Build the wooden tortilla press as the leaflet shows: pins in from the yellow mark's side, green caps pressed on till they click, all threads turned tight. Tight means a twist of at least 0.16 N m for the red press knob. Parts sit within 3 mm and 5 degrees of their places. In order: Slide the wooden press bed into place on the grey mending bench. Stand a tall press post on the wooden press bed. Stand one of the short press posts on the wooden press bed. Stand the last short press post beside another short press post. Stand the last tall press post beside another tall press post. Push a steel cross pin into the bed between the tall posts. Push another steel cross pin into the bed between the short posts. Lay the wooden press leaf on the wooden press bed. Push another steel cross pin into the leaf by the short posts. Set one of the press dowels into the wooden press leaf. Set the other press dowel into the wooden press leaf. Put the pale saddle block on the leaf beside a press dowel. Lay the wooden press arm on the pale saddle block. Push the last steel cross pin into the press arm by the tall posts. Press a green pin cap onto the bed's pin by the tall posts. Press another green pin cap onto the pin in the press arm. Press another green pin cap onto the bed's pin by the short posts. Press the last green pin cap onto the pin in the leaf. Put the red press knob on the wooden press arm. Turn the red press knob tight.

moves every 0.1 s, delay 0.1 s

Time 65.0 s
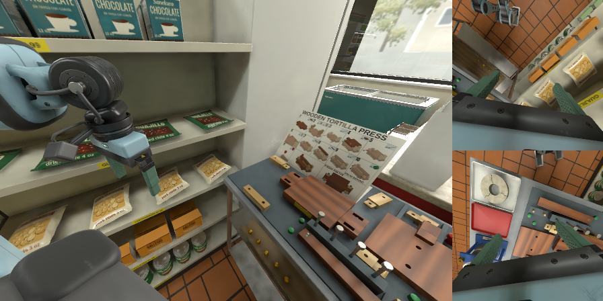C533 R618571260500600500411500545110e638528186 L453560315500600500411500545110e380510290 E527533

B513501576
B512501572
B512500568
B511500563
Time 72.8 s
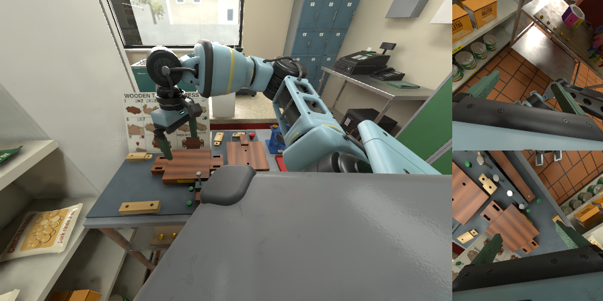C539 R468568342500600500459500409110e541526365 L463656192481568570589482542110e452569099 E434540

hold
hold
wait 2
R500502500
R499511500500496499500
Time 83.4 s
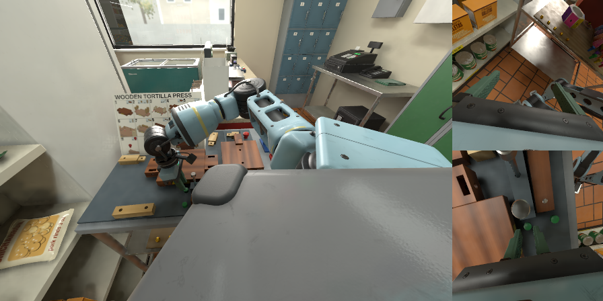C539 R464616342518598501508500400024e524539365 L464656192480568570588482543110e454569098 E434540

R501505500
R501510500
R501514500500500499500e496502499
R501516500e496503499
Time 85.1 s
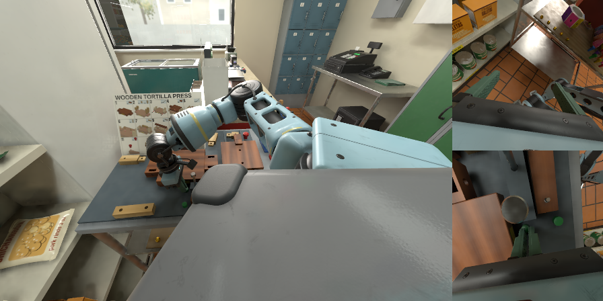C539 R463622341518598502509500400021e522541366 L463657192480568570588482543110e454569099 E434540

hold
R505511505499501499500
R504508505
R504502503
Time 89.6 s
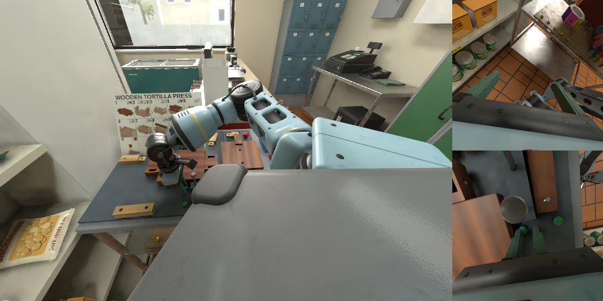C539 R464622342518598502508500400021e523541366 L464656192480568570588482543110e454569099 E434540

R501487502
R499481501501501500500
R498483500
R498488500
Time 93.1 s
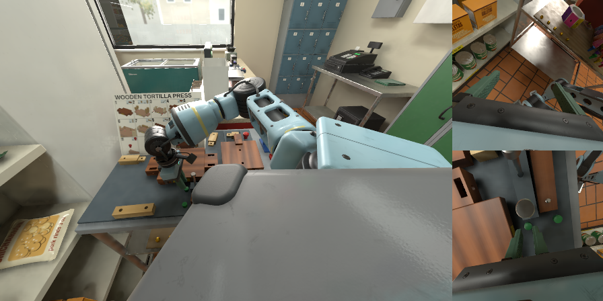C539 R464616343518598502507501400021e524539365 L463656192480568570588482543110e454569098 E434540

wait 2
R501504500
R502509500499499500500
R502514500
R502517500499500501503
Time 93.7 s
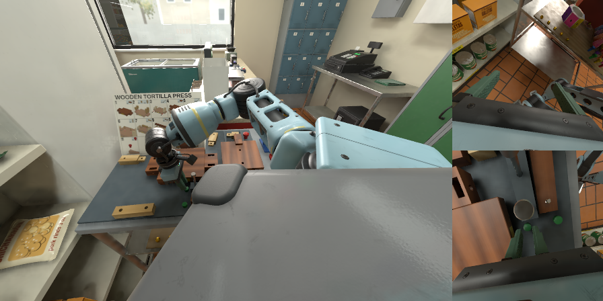C539 R464619343518598502508500400021e524540365 L463656192480568570588482543110e454569098 E434540

R501515500
R501511500500500500500
R501506500
hold
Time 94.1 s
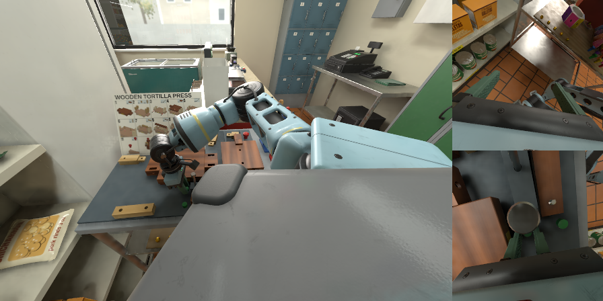C539 R465625343518598501508500400024e523542365 L463656192480568570588482543110e454569098 E434540

hold
R500500500500500500476
hold
hold
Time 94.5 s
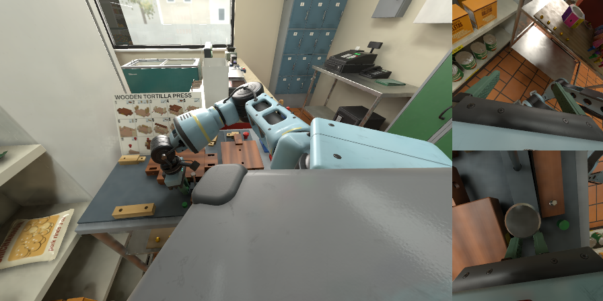C539 R465625343518598501508500400017e523542365 L463656192480568570588482543110e454569098 E434540

hold
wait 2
R500495500
R500489500
R499478501500501500500
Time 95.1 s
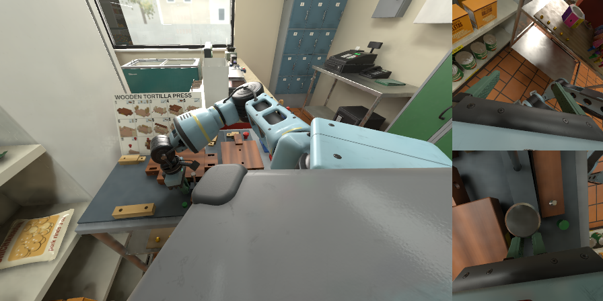C539 R465623343518598501508500400017e524542366 L464656192480568570588482543110e454569098 E434540

R498468503500502501500
R503463509500504500500e514485502
R511465517500506500500
R525479522500510500500
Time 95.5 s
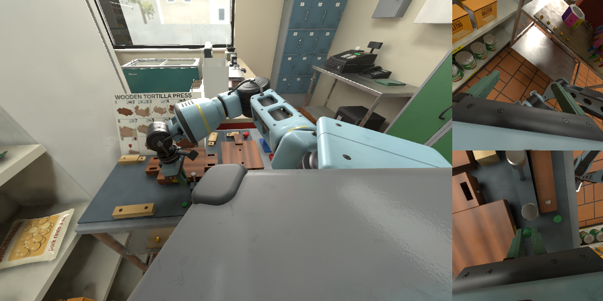C539 R466610346517599501504500400017e530536366 L463656192480568570588482543110e454569098 E434540

R537494523500514500500
R541509517500517500500
R539518509500521500500
R530521503500525500500
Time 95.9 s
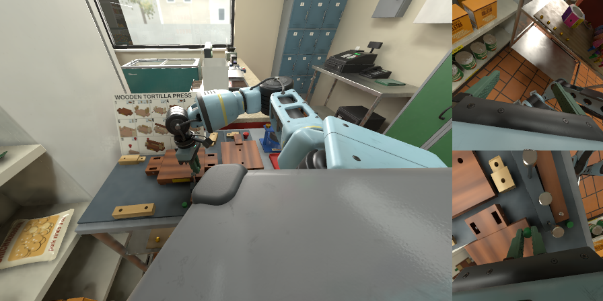C539 R481609354516599497481500402017e549540367 L463656192480568570588482543110e454569098 E434540

R520521500500527500500
R513521499500526499500
R509521499500523499500
R505519500500515500500
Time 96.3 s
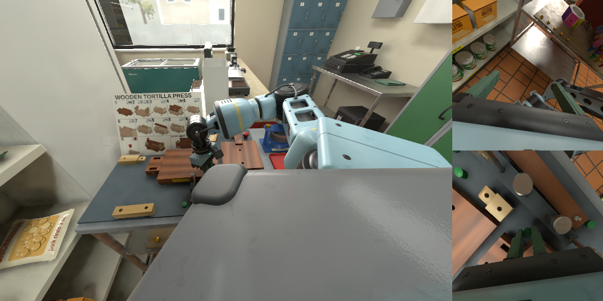C539 R490618354514599491444500417017e556543366 L463656192480568570588482543110e454569098 E434540

R502517500500508500500
R500513499
R500507500
R500503500
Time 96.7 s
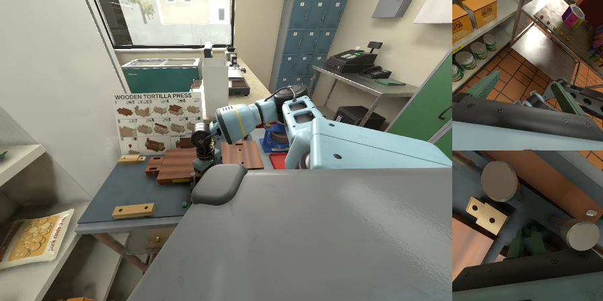C539 R491625354513598489436500424017e556544366 L463656192480568570588482543110e454569098 E434540

hold
hold
R500501500499500500510
R500501500499500500507
R500500500500500500500
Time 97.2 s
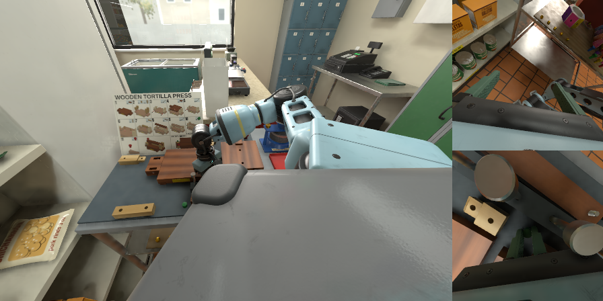C539 R491625354513598489436500423027e556544366 L463656192480568570588482543110e454569098 E434540

hold
hold
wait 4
R500499501
hold
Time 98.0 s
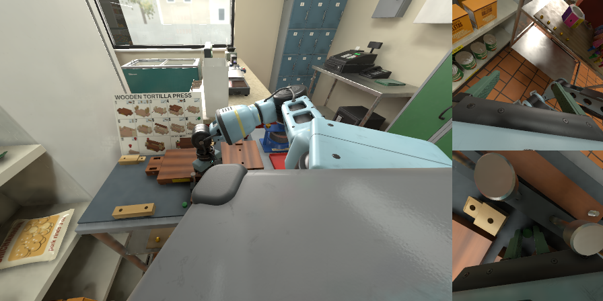C539 R491625354513598489436500423024e556544366 L463656192480568570588482543110e454569098 E434540

R500500500
hold
R500499500
R500492500
R498484501500501500500
R494477502500505501500
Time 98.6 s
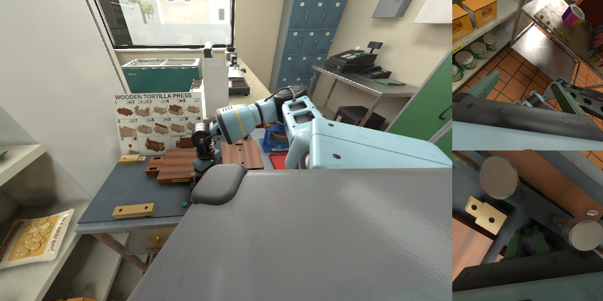C539 R491623354513598489436500424024e557543366 L463656192480568570588482543110e454569098 E434540

R489474503500511501500
R481474505499520500500e491492502
R473476506499527500500e484490503
R469480506499531500500
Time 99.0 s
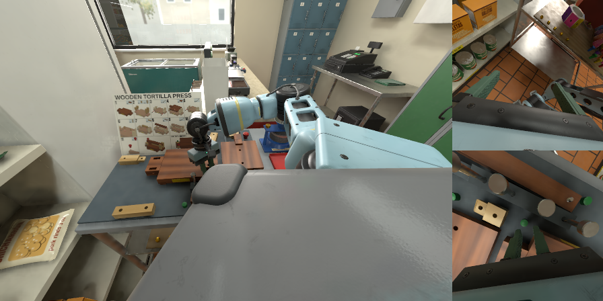C539 R484612356509599486420499440024e553541366 L463657192480568570588482543110e453569098 E434540

R469484506499533500540
R468486507499534500540
R467489508499533499540
R466491508499533499540e476493501
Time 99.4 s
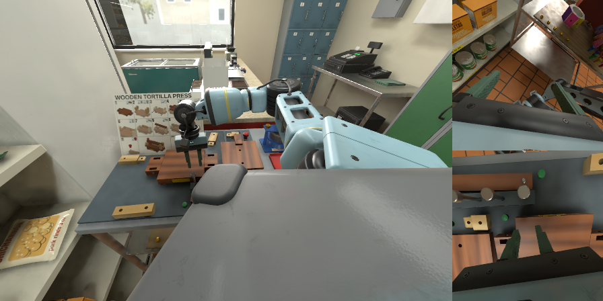C539 R470605359502598481401499487046e544538367 L463657192480568570588482543110e454569098 E434540

R467493507499534499540e476493500
R467493508499534498540e476494499
R467493508500533498528e475493498
R467495509500533499500
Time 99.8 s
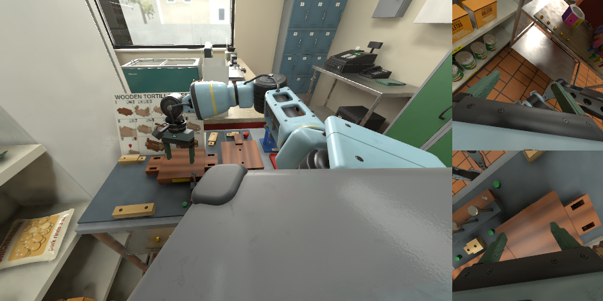C539 R455601362495598481407502537104e533535367 L463656192480568570588482543110e454569098 E434540

R467496509500533499500
R467497509500534499500
R467498509501534500500
R467502509501533500500
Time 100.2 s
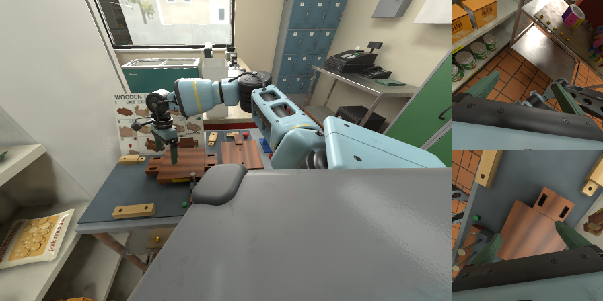C539 R441599366488598486437503578110e522534365 L463656192480568570588482543110e454569098 E434540

R468505509501532501500
R471511509501530502500e477499493
R476516507501525502500
R484521505501516501500
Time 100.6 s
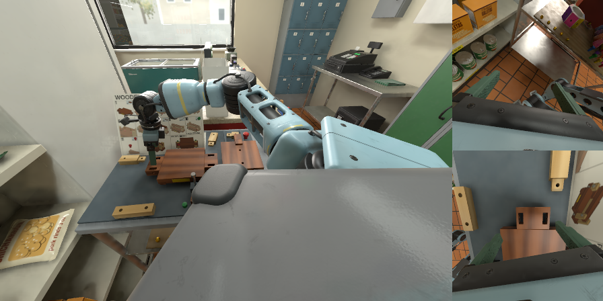C539 R429602370482598494475502597110e514534362 L463656192480568570588482543110e454569098 E434540

R493525502501508501500
R498521501
R500514500
R500507500
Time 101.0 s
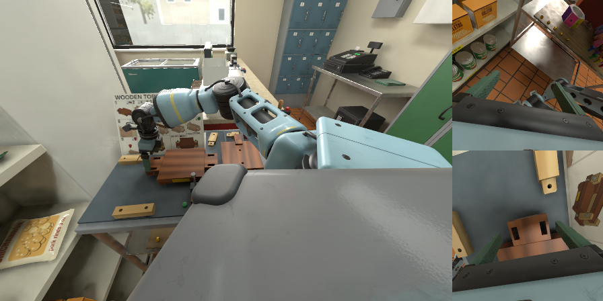C539 R424612371480598498491500600110e509538361 L463656192480568570588482543110e454569098 E434540

R500502500500500500500
hold
hold
R500500500
hold
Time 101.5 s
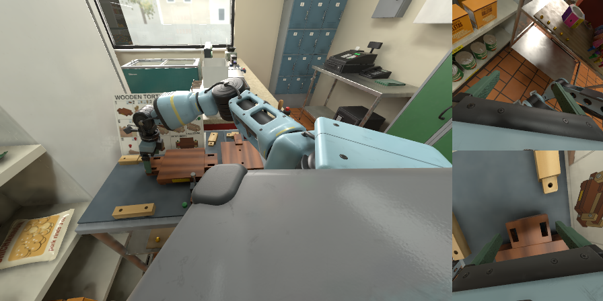C539 R424613371480598498491500600110e509538361 L463656192480568570588482543110e454569098 E434540

hold
R500504500
R500509500
R500514501
R500517501
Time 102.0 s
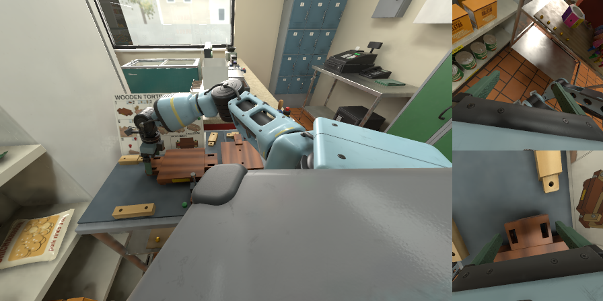C539 R424617371480598498491500600110e508540361 L463656192480568570588482543110e454569098 E434540

R500516500
R500511500
R500505500
hold
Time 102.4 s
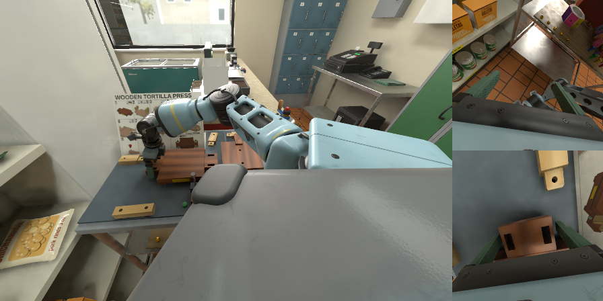C539 R424622371480598498490500600110e507543360 L463656192480568570588482543110e454569098 E434540

R500500500
R500500500500500500460
R500500500500500500460
R500500500500500500460
R500500500500500500460
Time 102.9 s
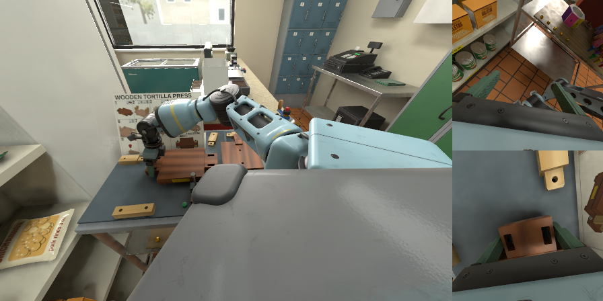C539 R424622371480598498490500600090e507543360 L463656192480568570588482543110e454569098 E434540

R500500500500500500490
R500500500500500500490
R500500500500500500490
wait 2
R496500498
R490500495
R480501491
R470501487
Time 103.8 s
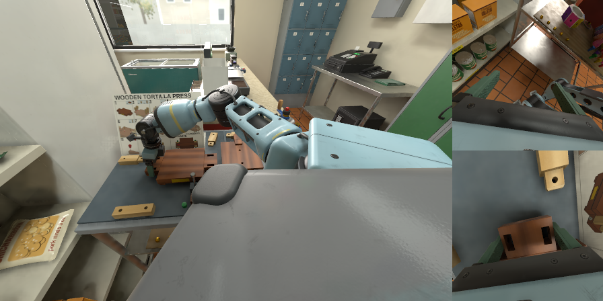C539 R422622371480598498490500600090e503543359 L463656192480568570588482543110e453569098 E434540

R465500482
R465499478500501500500
R468498474
R471498472
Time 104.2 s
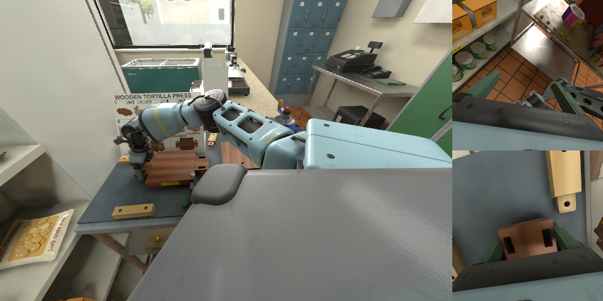C539 R410622364480598499489499599090e492545352 L463656191480568570588482543110e454569098 E434540

R471498473499503501500
R469498474
R469497475
R471497477
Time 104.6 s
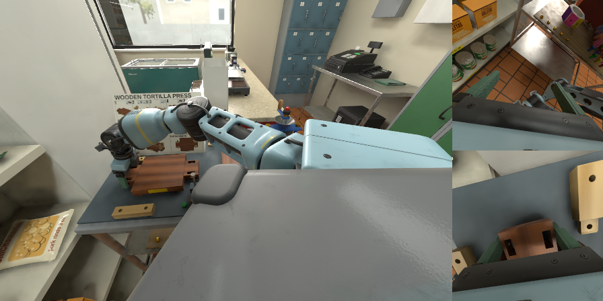C539 R399623355481598498489500599091e482548343 L463656191480568570588482543110e453569098 E434540

R477498482
R485498488
R491498493
hold
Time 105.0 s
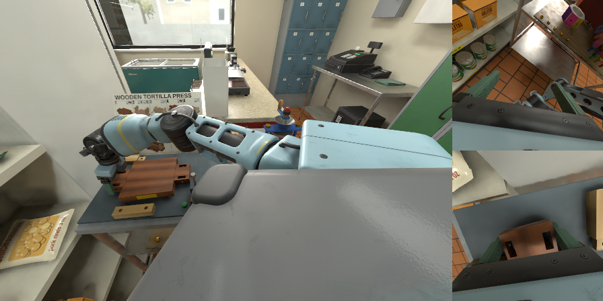C539 R392622349480598498489500599091e477549337 L463656192480568570588482543110e454569098 E434540

hold
hold
R499497498500507500500
R500497499500510500500
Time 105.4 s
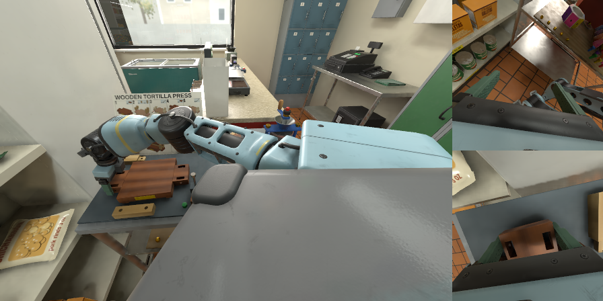C539 R392622349480598498490500599091e477549337 L463656192480568570588482543110e454569098 E434540

R500498499500509500500
hold
hold
R496497495500506501500
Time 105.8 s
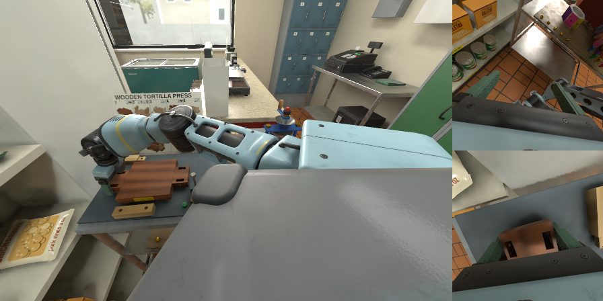C539 R392622349480598499495500600091e477549337 L463656192480568570588482543110e454569098 E434540

R494497492500507501500
hold
R496498495
R497498497501506501500
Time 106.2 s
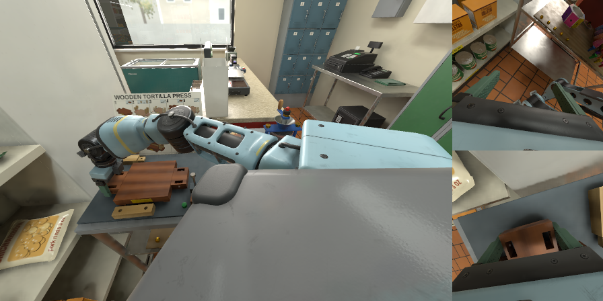C539 R391622347480598499497500600091e476549336 L463656192480568570588482543110e454569098 E434540

hold
hold
R499499499500502500500
R500500500500500500519
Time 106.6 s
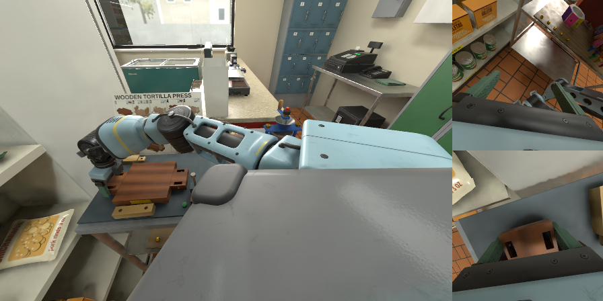C539 R391622347480598500498500600091e476549336 L463656192480568570588482543110e454569098 E434540

hold
R500500501
hold
R500500500500500500500
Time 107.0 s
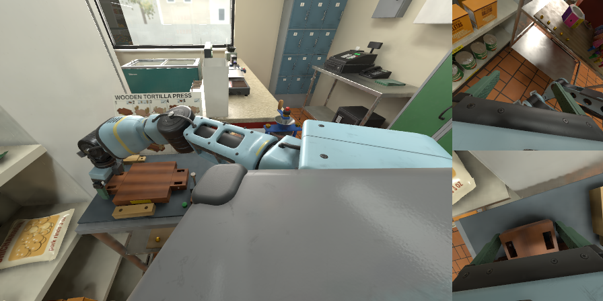C539 R391622347480598500498500600110e476549336 L463657192480568570588482543110e454569098 E434540

R500500500
hold
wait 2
R500492500
R500483500
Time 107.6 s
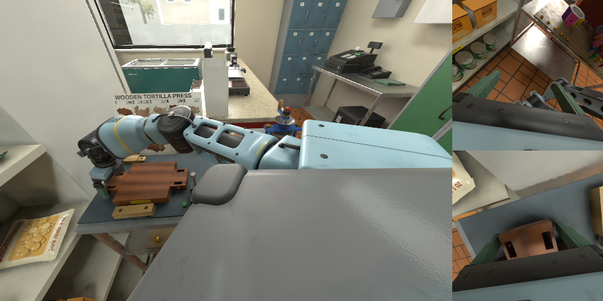C539 R391621347480598499498500600110e476548337 L463657192480568570588482543110e454569098 E434540

R500471501
R501465502e504477506
R501468510499500504500
R503478521499499508500
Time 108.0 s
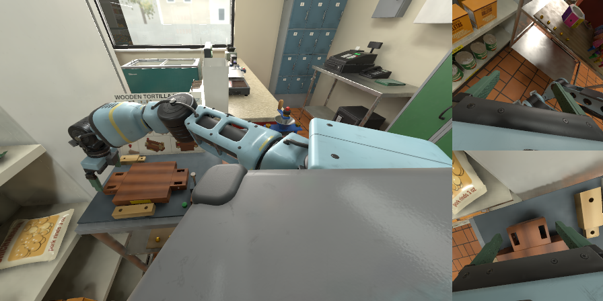C539 R391608349477597499498500600110e479540341 L464656192480568570588482543110e454569098 E434540

R507491538499498514500
R509502552499498519460
R511508559499498522460
R510509558499498522460
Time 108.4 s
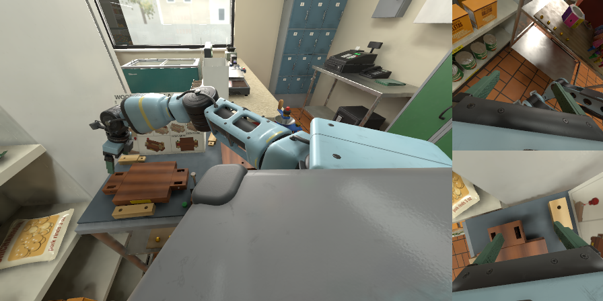C539 R395607370453588497495501600089e494543353 L464656191480568570588482543110e454569098 E434540

R507513546500498518469
R504517533500499513500
R500517518500500507500
R499514507
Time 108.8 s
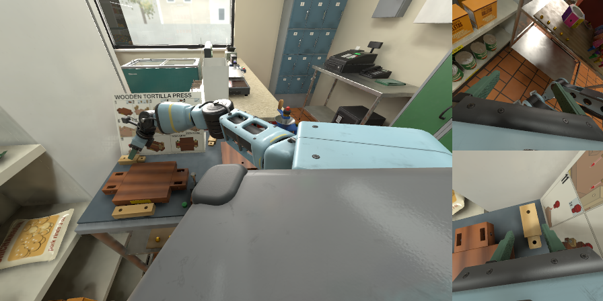C539 R397613385437577495493500600058e500553356 L464656191480568570588482543110e454569098 E434540

R498507500
hold
hold
hold
hold
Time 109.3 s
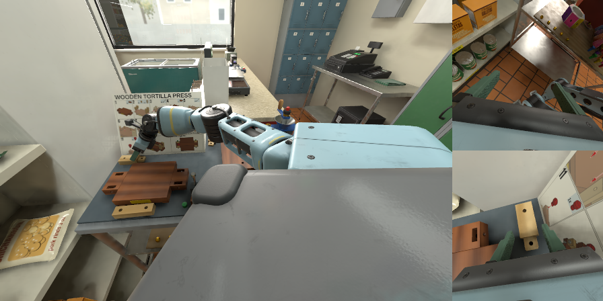C539 R397615385436577496493500600058e500555355 L464656192480568570588482543110e454569098 E434540

hold
R499504499
R497508499501500500500
R495513500
R494516500
R495515499500499500500
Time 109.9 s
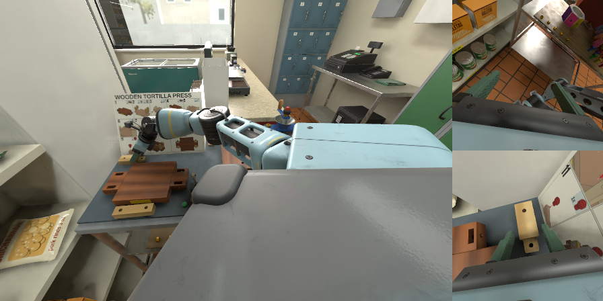C539 R395619385436577496493499600058e496558352 L464656192480568570588482543110e454569098 E434540

R496510500
hold
R499501500
R500500500
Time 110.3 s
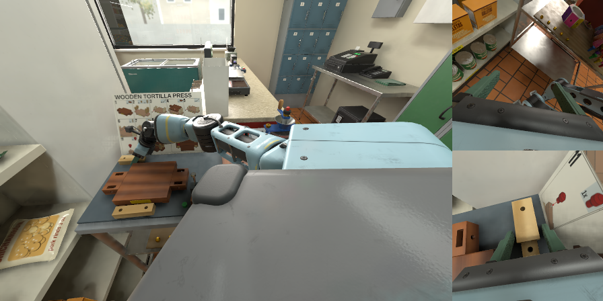C539 R394623385436577496492499600058e493560350 L464656192480568570588482543110e454569098 E434540

R500500500500500500460
R500500500500500500460
R500500500500500500460
R500500500500500500490
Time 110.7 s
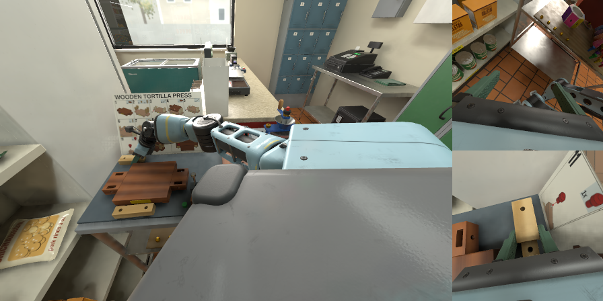C539 R394623385436577496492499600041e493560350 L464656192480568570588482543110e454569098 E434540

R500500500500500500490
R500500500500500500490
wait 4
R500493500
R501484499
R505474495500495500500
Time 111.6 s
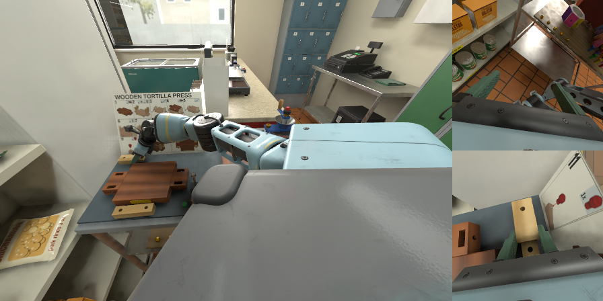C539 R394620385436577496492499600041e495558352 L464656192480568570588482543110e454569098 E434540

R512470488500489499500
R522471476500481498500
R533477465499473497500e531484517
R538486458499468498500
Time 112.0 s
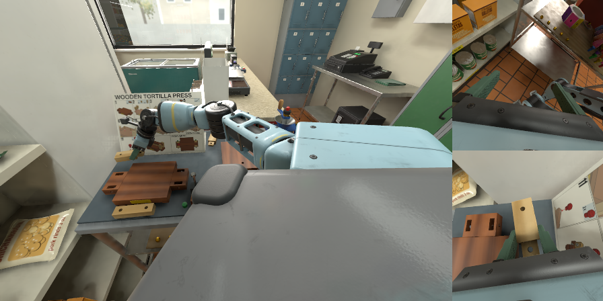C539 R403609375442579479466499594041e506551359 L463656192480568570588482543110e454569098 E434540

R539493454499466499500
R539498451499465500500
R537498452498466501500
R533502458498469501500
